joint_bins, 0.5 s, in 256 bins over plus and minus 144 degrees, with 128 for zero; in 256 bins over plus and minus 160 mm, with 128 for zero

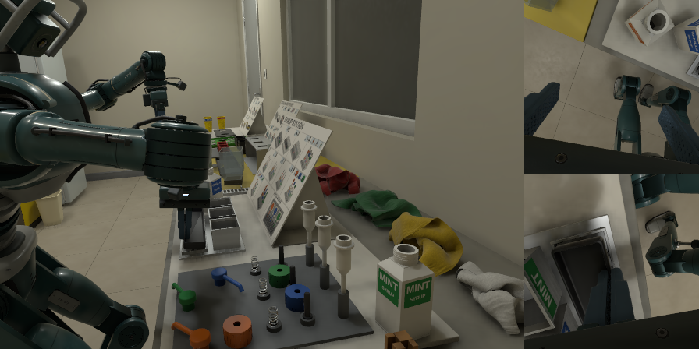R joints 83 39 -98 122 -94 79 3, 331 -103 50, -11 7 -99, -98 17 12, 2. L joints 103 70 -77 123 -72 108 -124, 342 289 255, 0 0 -100, 0 -100 0, 110. Torso joints 317. Base. Camera 241 -903 392, 33 91 -26, 93 -36 -5

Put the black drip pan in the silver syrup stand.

128 126 126 131 120 129 134 0 128 128 128 128 128 128 128 255 128 128 128 128
